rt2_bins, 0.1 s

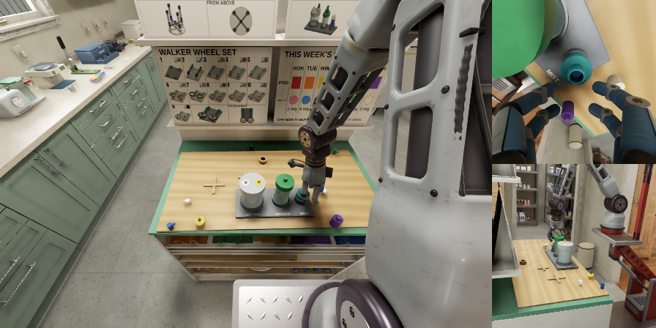R 577 -56 101, -13 -20 -97, 86 -51 -1, 52, tips 18 -33 146, 18 35 146, -18 30 146, -18 -30 146. Base. Head 0 47. Camera 206 190 657, 68 0 -73, 0 -100 0

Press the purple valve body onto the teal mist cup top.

0 118 116 129 121 133 118 152 128 128 128 128 128 128 128 128 128 128 128 128 128 128 128 128 128
